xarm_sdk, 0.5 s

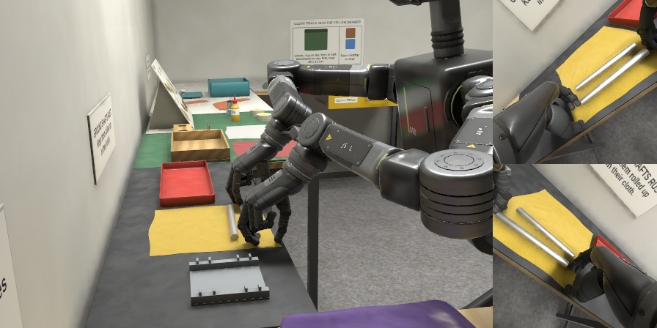R 487 -29 815, 1 0 -100, 99 13 1, 29, tips 15 24 125, 23 67 126, 7 68 125, -10 40 66, -21 39 59. L 474 185 815, 0 0 -100, -100 2 0, 28, tips 14 -25 125, 24 -68 126, 6 -68 125, -10 -41 66, -22 -39 60. Base. Camera 571 1098 1212, -7 -96 -26, -100 8 -3
right.set_servo_cartesian([487.5, -29.1, 815.1, 179.6, -0.1, 97.2])
right.set_gripper_position(259)
right.move_thumb(14.6, 23.7, 124.6)
right.move_index(23.4, 67.4, 125.7)
right.move_middle(6.5, 68.5, 125.5)
right.move_ring(-9.8, 40.1, 65.9)
right.move_little(-20.7, 39.2, 59.4)
left.set_servo_cartesian([474.2, 184.9, 815.0, -179.7, -0.2, -91.0])
left.set_gripper_position(249)
left.move_thumb(14.5, -24.7, 124.6)
left.move_index(24.0, -67.9, 125.7)
left.move_middle(6.4, -67.8, 125.0)
left.move_ring(-9.9, -40.5, 66.0)
left.move_little(-21.5, -38.8, 59.8)
base.move(0.0, 0.0, 0.0)

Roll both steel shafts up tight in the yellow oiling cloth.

right.set_servo_cartesian([494.0, -29.2, 809.3, 180.1, -0.1, 97.2])
right.set_gripper_position(99)
right.move_thumb(15.4, 32.3, 124.6)
right.move_index(23.4, 56.1, 125.7)
right.move_middle(6.6, 58.2, 125.4)
right.move_ring(-9.9, 40.1, 65.6)
right.move_little(-20.4, 39.2, 59.5)
left.set_servo_cartesian([480.5, 185.4, 810.3, -180.2, 0.0, -90.9])
left.set_gripper_position(83)
left.move_thumb(15.1, -34.2, 124.8)
left.move_index(24.1, -55.8, 125.9)
left.move_middle(6.4, -58.3, 125.4)
left.move_ring(-10.0, -40.6, 66.0)
left.move_little(-21.3, -38.8, 59.9)
